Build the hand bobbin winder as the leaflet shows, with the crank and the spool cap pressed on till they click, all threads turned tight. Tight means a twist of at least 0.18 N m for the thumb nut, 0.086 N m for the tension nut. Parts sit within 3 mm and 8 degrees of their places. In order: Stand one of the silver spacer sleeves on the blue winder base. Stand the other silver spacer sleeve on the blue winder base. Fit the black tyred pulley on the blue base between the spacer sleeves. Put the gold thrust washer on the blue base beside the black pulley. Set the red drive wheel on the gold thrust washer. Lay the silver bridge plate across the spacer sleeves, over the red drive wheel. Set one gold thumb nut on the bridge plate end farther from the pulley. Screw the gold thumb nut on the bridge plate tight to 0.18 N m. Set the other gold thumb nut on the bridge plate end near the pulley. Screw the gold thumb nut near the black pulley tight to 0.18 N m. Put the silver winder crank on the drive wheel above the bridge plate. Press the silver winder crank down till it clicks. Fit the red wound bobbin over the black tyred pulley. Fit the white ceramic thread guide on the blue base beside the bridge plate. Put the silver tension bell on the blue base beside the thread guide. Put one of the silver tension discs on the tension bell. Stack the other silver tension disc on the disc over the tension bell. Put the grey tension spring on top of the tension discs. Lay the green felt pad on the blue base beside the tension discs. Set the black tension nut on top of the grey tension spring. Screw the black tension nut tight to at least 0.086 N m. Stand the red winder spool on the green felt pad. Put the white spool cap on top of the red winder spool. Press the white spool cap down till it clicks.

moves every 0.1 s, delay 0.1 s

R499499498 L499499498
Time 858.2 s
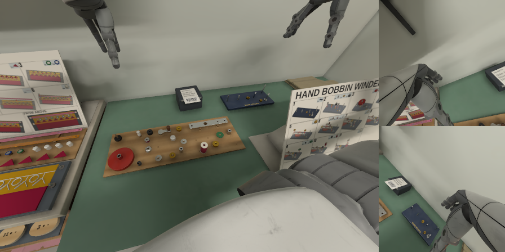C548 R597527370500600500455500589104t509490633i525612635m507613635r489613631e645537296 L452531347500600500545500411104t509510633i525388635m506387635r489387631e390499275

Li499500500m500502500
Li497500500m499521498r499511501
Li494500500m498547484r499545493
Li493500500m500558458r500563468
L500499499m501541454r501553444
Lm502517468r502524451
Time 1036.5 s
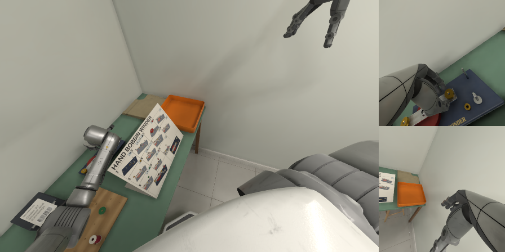C548 R597527370500600500455500589104t509490633i525612635m507613635r489613631e645537296 L373665350500600501596500472026t515470634i525427635m507427635r490456571e409623255

L510499507t500502500i500501500
L508499511
L505499512t500501500i500508499
L501499513i500509498
L495499513i499507499
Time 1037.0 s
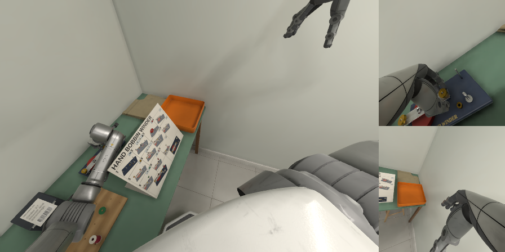C548 R598527370500600500455500589104t509490633i525612635m507613635r489613631e645537296 L375665355500600500596500472030t515471634i526428635m506423636r490456571e412622260

L489499507i500501500m501505499
L484498501i500498501m501503500
L486499494m500501500
L490499489i500498500
L492500485m500499500
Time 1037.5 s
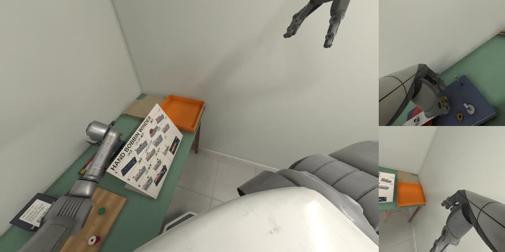C548 R597527370500600500455500589104t509490633i525612635m507613635r489613631e645537296 L370665356500600500596500472033t514477634i526428636m507428635r490456571e409620260

L493500484t501492499
L500500485t502490499
L507500488t502489499
L507499494
Lt500501500
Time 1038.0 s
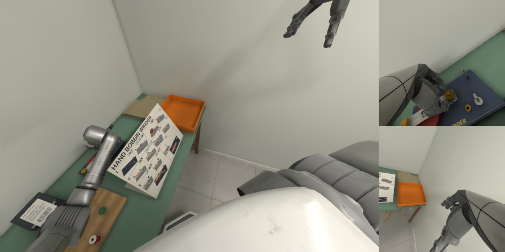C548 R597527370500600500455500589104t509490633i525612635m507613635r489613631e645537296 L371665350500600501596500472026t515469634i526427635m507427635r490456571e409623255

hold
L500500498t499503500
L501500498
L507499498e500499501
L513498500
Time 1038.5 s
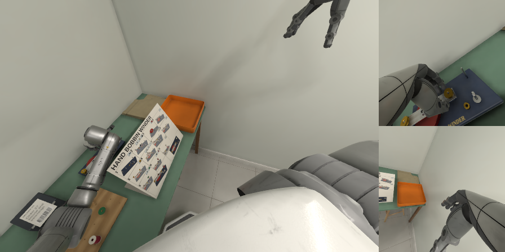C548 R597527370500600500455500589104t509490633i525612635m507613635r489613631e645537296 L372665349500600500596500472028t515471634i526427635m507427635r490456571e409624254

L511499505
L508499510i500505499
L506499512i499508499
L504499513i499510499
L498499513i499509499m501502500
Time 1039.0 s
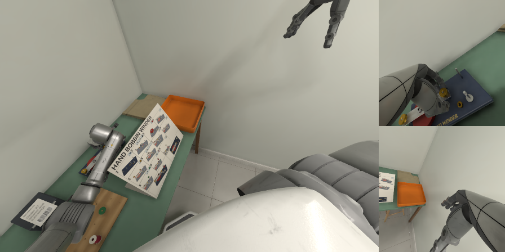C548 R598527371500600500455500589104t509490633i525612635m507613635r489613631e645537296 L376666353500600500596500473032t515472634i526423636m506423636r490456571e411623257

L490499510i500506499m501506499
L485498504i500499500m500506499
L485499497i500497500m500501499
L489499490m500499500
L491499486i500498500
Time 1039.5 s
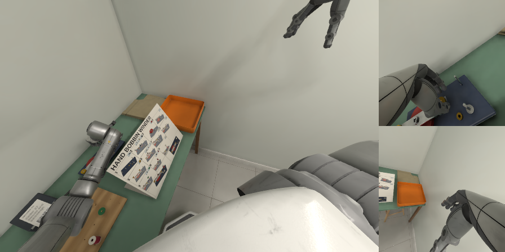C548 R597527370500600500455500589104t509490633i525612635m507613635r489613631e645537296 L371665356500600500596500472031t514475634i525428635m507428635r490456571e409620261

L493500484t501494500
L496500484t501491499
L505500488t502490499
L513500492t501492499
L515499497t500498500
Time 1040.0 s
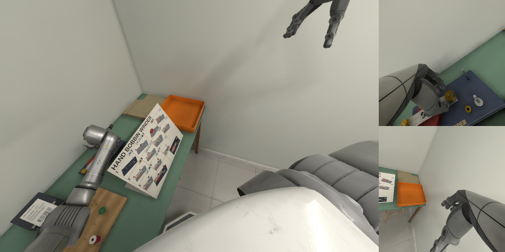C548 R597527370500600500455500589104t509490633i525612635m507613635r489613631e645537296 L371665350500600501596500472027t515470634i525427635m507427635r490456571e409623255

L513499502t500502500
L510499508
L507500512i500506499
L503500512t500501500i500509499
L500499513i500509499
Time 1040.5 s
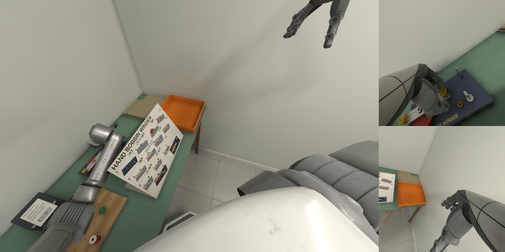C548 R598527370500600500455500589104t509490633i525612635m507613635r489613631e645537296 L376666354500600500596500473031t515471634i526425635m506423636r490456571e412623259

L493499511m501504499
L487499506i500499500m500505498
L485498498m500502499
L487499492e491498495
L491499488t500499500i500499500
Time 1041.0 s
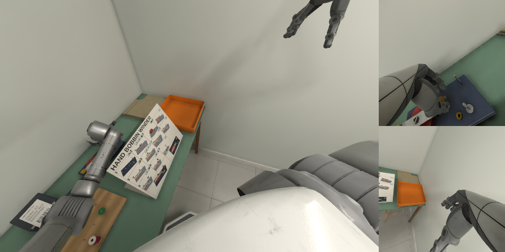C548 R597527370500600500455500589104t509490633i525612635m507613635r489613631e645537296 L371665356500600500596500472031t514474634i526428635m507427635r490456571e410620261

L492499484t501495500m500499501
L496500483t501492499
L502500486t502490499
L510500491t502491499
L515499496t500498500
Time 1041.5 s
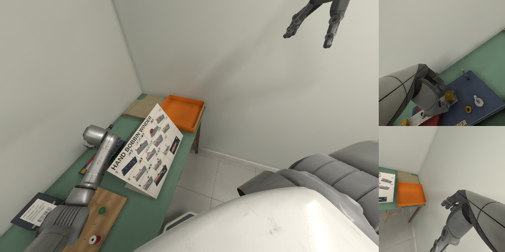C548 R597527370500600500455500589104t509490633i525612635m507613635r489613631e645537296 L371666350500600501596500472027t515470634i526427635m507426636r490456571e409623255

L515499501t500502500
L510499506
L508500511
L505500512t500501500i499508499
L501499513i499509499
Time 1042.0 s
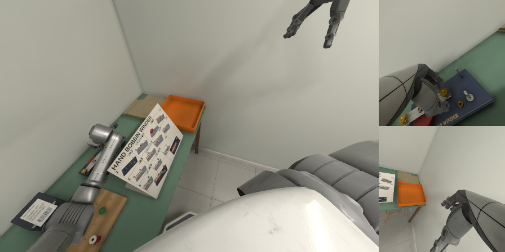C548 R598527370500600500455500589104t509490633i525612635m507613635r489613631e645537296 L375666352500600500596500473032t515471634i526422636m506425636r490456571e411623257

L495499512i499507499m501504499
L488499507i500501500m500506498
L484498502i501498500
L486499494m500500499
L491499489i500498500m500499500
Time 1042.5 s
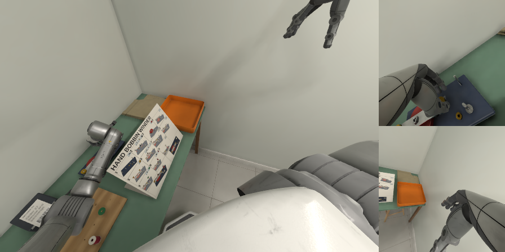C548 R597527370500600500455500589104t509490633i525612635m507613635r489613631e645537296 L371665357500600500596500472030t514475634i526428635m507428635r490456571e410620261

L492500485
L493500484t501492499
L500500485t502490499
L507500488t502489499
L507499493
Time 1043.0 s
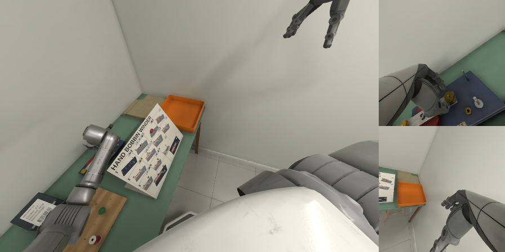C548 R597527370500600500455500589104t509490633i525612635m507613635r489613631e645537296 L370666350500600501596500472029t515472634i525427635m507427635r490456571e409623256

Lt500501500
L501499499
Le497498502
Lt500502500
hold
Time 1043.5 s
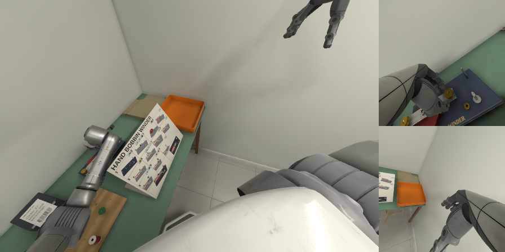C548 R597527370500600500455500589104t509490633i525612635m507613635r489613631e645537296 L371665349500600500596500472028t515471634i525427635m507427635r490456571e408624254

L501499499
L507499499
L512499500
L511500505
L508500510
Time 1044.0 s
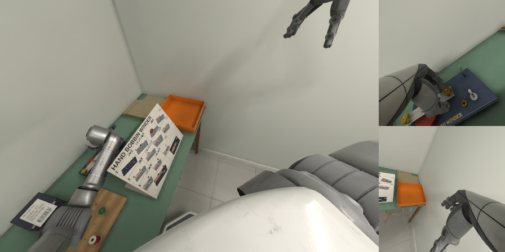C548 R597527370500600500455500589104t509490633i525612635m507613635r489613631e645537296 L375665351500600500596500472032t515472634i526420636m507427635r490456571e410624255

L505500512i500508499
L503499513i500509499
L497498513i500508499
L489499509i500503499m501505499
L485499502i500499500
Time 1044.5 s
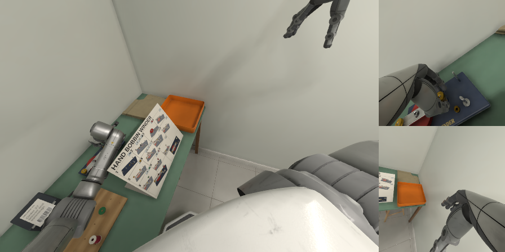C548 R598527371500600500455500589104t509490633i525612635m507613635r489613631e645537296 L374666356500600500596500472028t515472634i526430635m507426635r490456571e411621260

L486499495i500497500m500501500
L489499490
L492499485t501496500
L495500483t501492499m500499500
L499500485t502490499
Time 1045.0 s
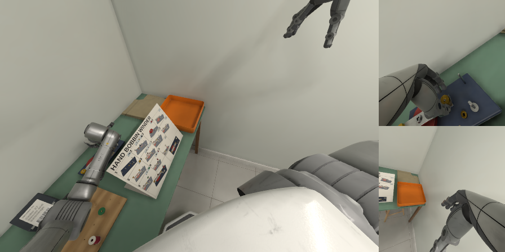C548 R597527370500600500455500589104t509490633i525612635m507613635r489613631e645537296 L369665353500600500596500472035t514479635i526427635m507427635r490456571e408621258

L507500489t502490499i500500501
L514499494
L515499500t500501500
L512499505e503497507
L509499509t499503500
